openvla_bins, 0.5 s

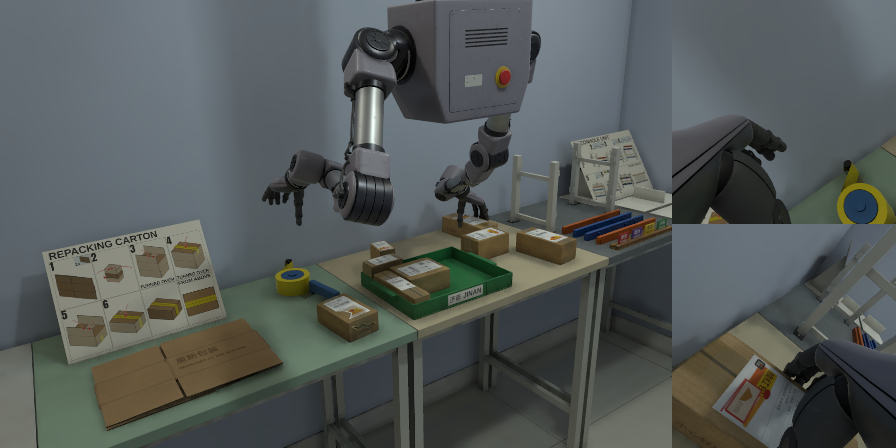R 512 -11 2047, 6 95 31, 83 -23 51, 81, tips 15 0 125, 25 95 125, 5 96 125, -15 96 122, -37 90 109. L -129 -38 1492, -9 83 56, 49 53 -70, 96, tips 15 12 123, 26 -105 124, 5 -106 125, -16 -106 122, -40 -102 103. Base. Camera 1548, -6 -95 -32

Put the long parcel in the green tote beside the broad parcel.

124 81 111 128 127 127 175 128 128 128 128 128 128 128 127 127 129 127 128 128 128 128 128 128 128 128 128 128 255 128 128 128 128 128 128 128 128 128 128 128 128 128 128 128 128 128 128
